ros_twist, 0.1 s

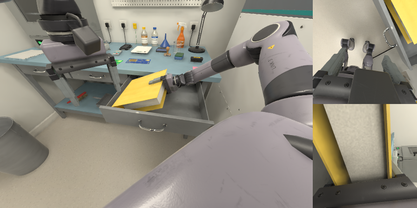R 566 -329 859, 63 66 -40, 29 28 91, 73. L 402 -47 1045, 0 0 -100, 0 -100 0, 94. Camera 128 -48 1209, 61 -42 -67, -56 -83 0

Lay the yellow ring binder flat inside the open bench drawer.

right_twist: {linear: {x: -0.006, y: -0.006, z: -0.034}, angular: {x: 0.00, y: 0.00, z: 0.00}}
right_gripper: {position: 0.063}
left_twist: {linear: {x: -0.001, y: 0.002, z: -0.031}, angular: {x: 0.00, y: 0.00, z: 0.00}}
left_gripper: {position: 0.094}
